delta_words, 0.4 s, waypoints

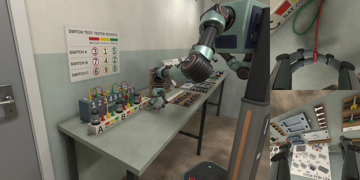R 628 196 1421, -11 89 43, -78 19 -59, 126, tips 0 -75 146, 12 74 147, -12 74 147. L 150 391 928, 0 100 0, 97 0 26, 6, tips 0 13 129, 12 -10 131, -12 -10 130. Base. Camera 420, 0 28 96, 100 -1 0

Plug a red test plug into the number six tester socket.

R right 0i500500500m500500500 L left 1 up 28 away 19 tipaway 4 close 6t500494497i500505497m500504498 B500500500
